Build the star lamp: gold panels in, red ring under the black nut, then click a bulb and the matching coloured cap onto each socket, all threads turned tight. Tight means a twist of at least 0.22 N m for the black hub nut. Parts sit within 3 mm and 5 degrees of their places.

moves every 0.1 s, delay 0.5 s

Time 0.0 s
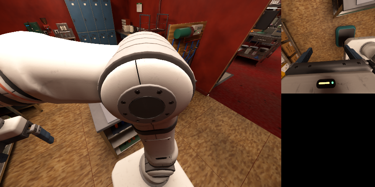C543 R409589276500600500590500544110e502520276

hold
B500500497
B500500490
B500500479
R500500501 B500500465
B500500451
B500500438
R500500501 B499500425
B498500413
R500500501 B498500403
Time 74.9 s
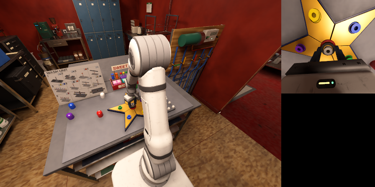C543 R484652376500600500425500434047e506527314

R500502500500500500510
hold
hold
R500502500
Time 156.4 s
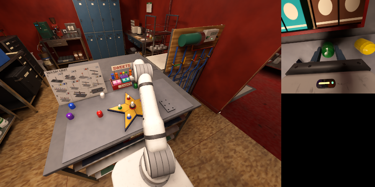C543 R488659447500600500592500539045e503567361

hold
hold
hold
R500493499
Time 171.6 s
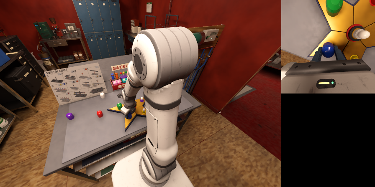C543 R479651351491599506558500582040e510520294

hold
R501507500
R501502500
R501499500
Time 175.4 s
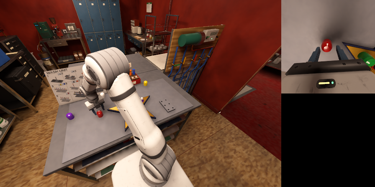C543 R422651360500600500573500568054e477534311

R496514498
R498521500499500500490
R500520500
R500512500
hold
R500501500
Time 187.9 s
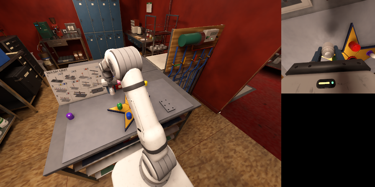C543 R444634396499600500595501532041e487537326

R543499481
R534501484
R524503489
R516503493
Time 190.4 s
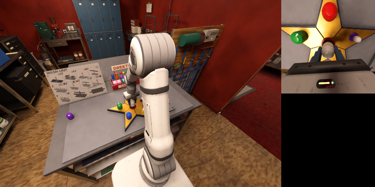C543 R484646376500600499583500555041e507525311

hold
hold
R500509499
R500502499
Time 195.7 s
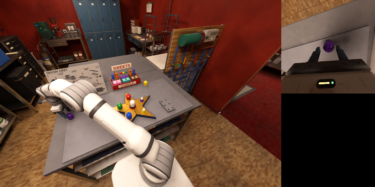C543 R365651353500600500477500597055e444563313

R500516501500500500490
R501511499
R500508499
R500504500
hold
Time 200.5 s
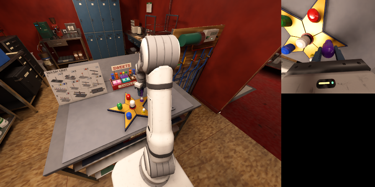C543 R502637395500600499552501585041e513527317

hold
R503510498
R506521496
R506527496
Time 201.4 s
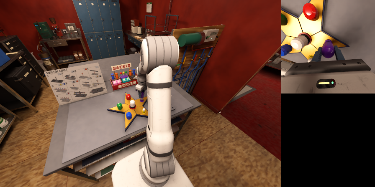C543 R503641394500600499553501585041e513528319

R499507499500520500500
R500508499500517500500
R500512500500511500500
R500517500
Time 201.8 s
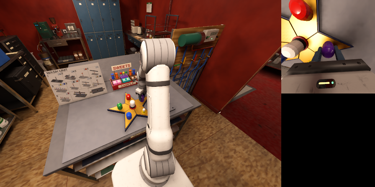C543 R504651394500600499564500577041e513530324

R500518500
hold
hold
R500509500
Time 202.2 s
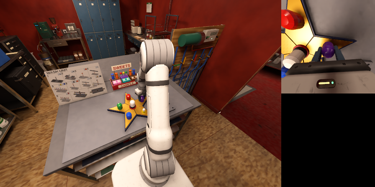C543 R504653394500600499581500559041e512531326

R500502500
R500499500
R500497500
hold
hold
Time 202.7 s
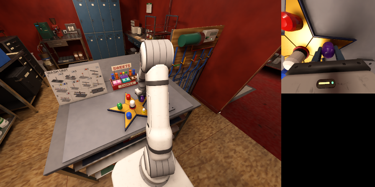C543 R504654395500600500583500556041e512532327

R500497500500500500510
hold
hold
hold
hold
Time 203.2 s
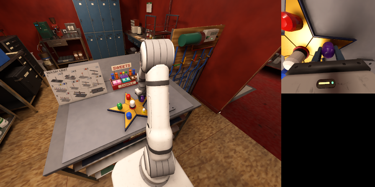C543 R504653394500600500583500556041e512531325

hold
hold
R500490499
R500479501
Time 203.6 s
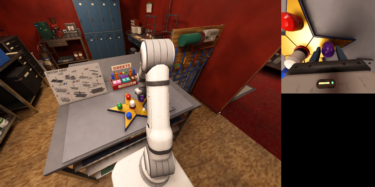C543 R504653394500600500583500556051e512531325

R502470510
R504470522499501500503
R506478537499502500500
R508489546500503500500
R509498551500503500500
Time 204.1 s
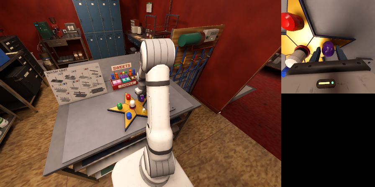C543 R504652393500600500583500556051e513531324

R508501553500503500500
R508503552501503500500
R509505552501503500500
R509507551501503500500
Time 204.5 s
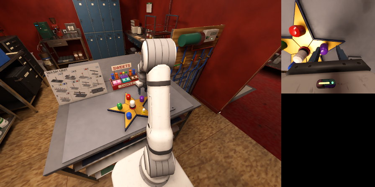C543 R506640404500600499584500554054e513530325

R508510552
R508512551501503500500
R508513549501503500500
R507513542
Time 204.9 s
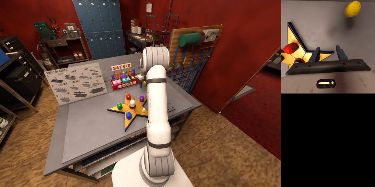C543 R509640423500600499586501551054e514540339

R505512533501502500500
R504510522
R503508513
R501506506
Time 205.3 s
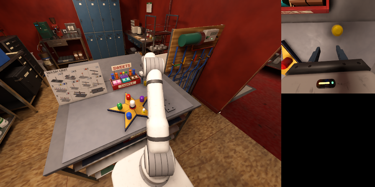C543 R512644444500600499588500548054e515556355

R500503503
R500501501
hold
hold
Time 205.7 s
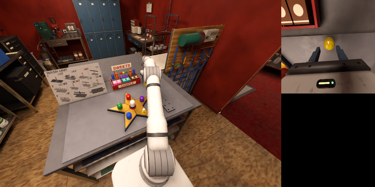C543 R515649458500600500589500545054e516573366

hold
hold
R500508500
R500516500
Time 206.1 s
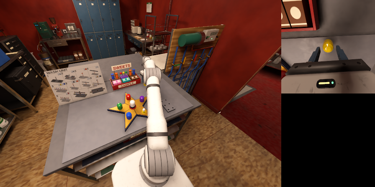C543 R515651459500600500589500545054e516576367

R500519499
R500514500500500500491
R500510499
R500508500
hold
R501501500
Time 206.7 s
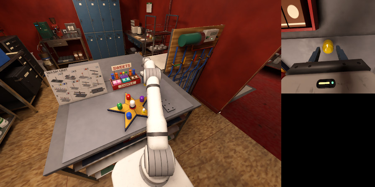C543 R515654459500600500589500545054e516577368

hold
R500500500500500500485
hold
hold
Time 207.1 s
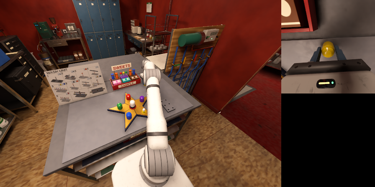C543 R515659459500600500589500545045e516578368

hold
hold
hold
R500492499
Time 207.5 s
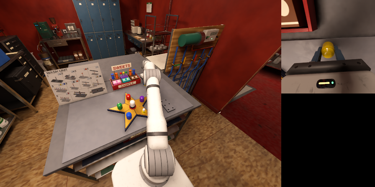C543 R515659459500600500589500545040e516579369

R500483497
R499472486
R498468473
R497468460
R496474452
R496481448
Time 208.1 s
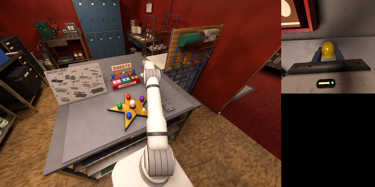C543 R515658459500600500589500545040e516578368

R495484446
R495487445
R495489445
R495491445
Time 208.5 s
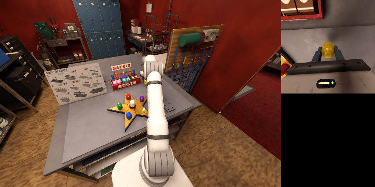C543 R514646448500600501589500545040e516563360

R495492445
R495493445
R495495445
R495496444
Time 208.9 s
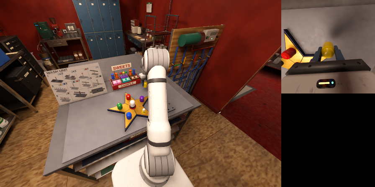C543 R512640426500600501589500545040e516543343

R495497444
R496498444
R496500446
R496501453
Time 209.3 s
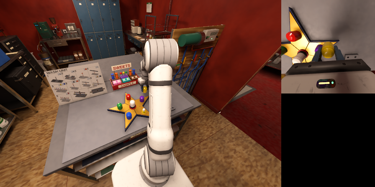C543 R510636403500600501589500545040e515531325

R496502463
R498503474
R499504483
R499503492
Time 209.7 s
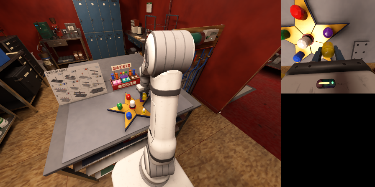C543 R508636381500600501589500545040e516523307

R499502497
R500501499
hold
hold
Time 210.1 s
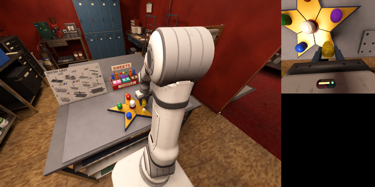C543 R507636367500600500589500545040e517520295

hold
hold
R501510497
R503520494
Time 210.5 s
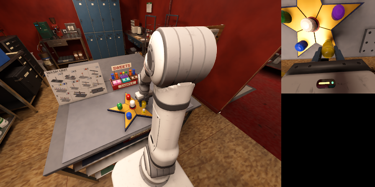C543 R506637365500600500589500545040e517520293

R503526494
R502525497501502500500
R500521499501508500500
R500515500500516500500
R500510500500520500500
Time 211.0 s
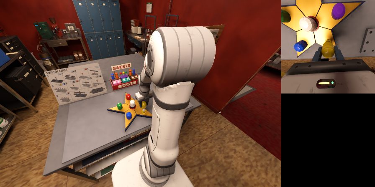C543 R507640364500600500589500545040e517520294

R500507500500520500500
R500507500500519500500
R500508500500518500500
R500511500500511500500
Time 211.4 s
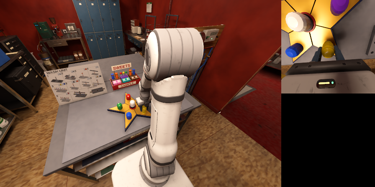C543 R507649363500600501591500541040e516521300

R500515500
R500516500
hold
hold
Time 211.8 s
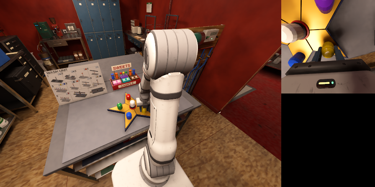C543 R507653363500600501599500511040e515522303

R500508500
R500502500
R500499500
R500497500
hold
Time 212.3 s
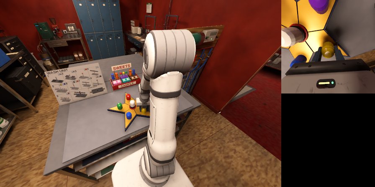C543 R507653364500600501600500505040e515522306

hold
R500497500499501500511
hold
hold
